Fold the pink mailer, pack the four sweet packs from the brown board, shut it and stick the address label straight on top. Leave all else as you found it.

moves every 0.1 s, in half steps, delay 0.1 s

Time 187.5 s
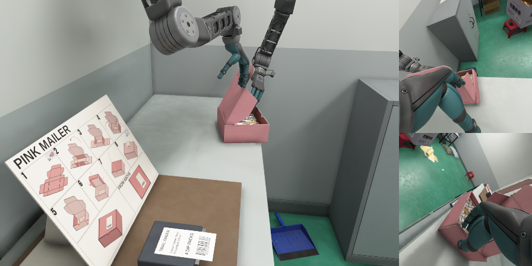C523 R558614608459591494508497400031t515525624i521570625m504571625r488569622e589485616 L528568541468593481420463453096t515512623i522395625m504394625r487393621e481518462

R492522494t501514497i500490498m500493499r500496500
R494522495t502519494i499487497m500492498r500499500
R494522495t499494502i500503501m500500501
R493522496t499487503i500508502m500503501
R491524492t499488503i500506501m500498501r500495500
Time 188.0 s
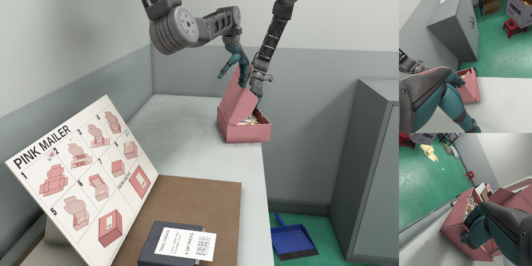C523 R557619607460591494508497400012t515536622i521563625m504565625r488567622e587491613 L528568541468593481420463453096t515512623i522395625m504394625r487393621e481518462

R494516495t500496501i500501500
R501504498r500494500
R501500498i500501500m500495500r500494500
Ri500501500m500496500r500495500
Rm500496500r500494500
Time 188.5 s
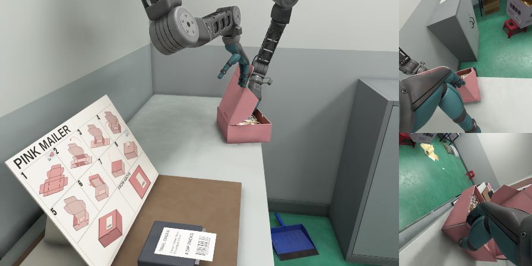C523 R556622606460591494507497400020t515528624i521566625m504560625r488560622e585493612 L528568541468593481420463453096t515512623i522395625m504394625r487393621e481518462

Rm500495500r500500499
hold
Rm500495500
Rt500508498i500497499m500499499r499500500
Rt502521494i500490497m500496497r500499500
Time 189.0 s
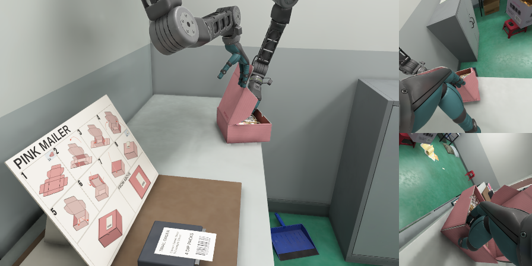C523 R556622606460591494508497400017t515528624i521567625m504554626r488559621e586493612 L528568541468593481420463453096t515512623i522395625m504394625r487393621e481518462

Rt503531488i500483495m500493496r500497499
Rt503530486i500485495m500491495r501496499
Rt503527487m501488495
R500498497t503527487i499491497
R500498497500500500500 Lm500499500
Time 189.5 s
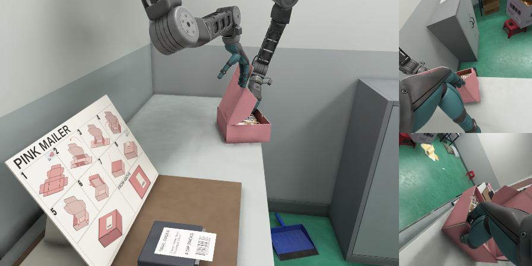C523 R556622606460591494508497400004t516537623i521556622m504557626r488558621e586493612 L528568541468593481420463453096t515512623i522395625m504394625r487393621e481518462

Rm500487494
hold
R500500500 Li500499500
Lm500498500
hold
hold
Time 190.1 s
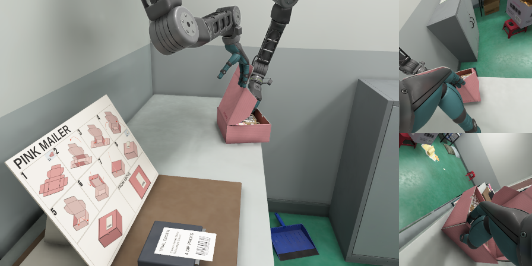C523 R556622606460591494508497400004t515537623i520556623m502556626r488558621e586493612 L528568541468593481420463453096t515512623i522394624m504394626r487393621e481518462

hold
R498498499
hold
hold
hold
hold
Lm500498499
hold
hold
hold
hold
hold
hold
Lm500499500
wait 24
Ri500490496r500497499
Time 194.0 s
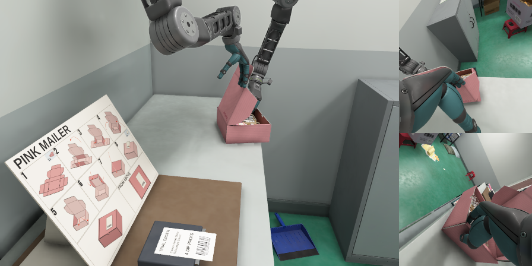C523 R556622605460591494508497400004t515537623i521556623m502556626r488558622e586493612 L528568541468593481420463453096t515512623i522394624m504394625r487393621e481518462

L500500497t500494502i499504501m500502500r500504500
L501490472t500483502i499515501m500512500r500512500
L501478440t500484501i500515501r500512500
L501472419i500511500m500512500r500512500
R498500499 L499472418t500492499i500511500m500512500r500512500
R490500487500504500500 L492484433504494495500t500488500i500511500m500512500r500512500
